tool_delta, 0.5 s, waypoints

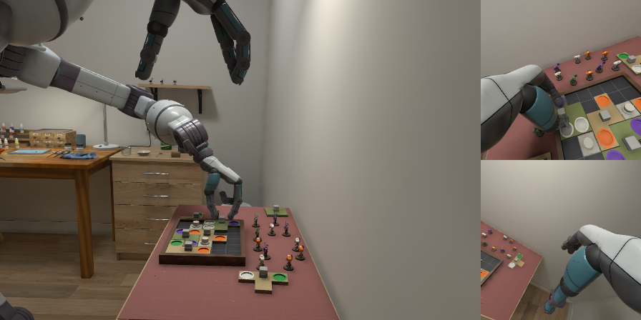R -77 -33 530, 0 100 0, 100 0 1, 119, tips 21 -14 152, 30 130 154, 6 130 155. L -40 344 940, -5 96 -26, -100 -7 -7, 13, tips 22 -34 153, 23 -82 155, 9 -54 92. Base. Camera 1181, 1 19 98, 100 -3 0

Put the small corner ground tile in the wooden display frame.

R500500500 L496522446499500501499t500501500i500501500m500500500 B500500500
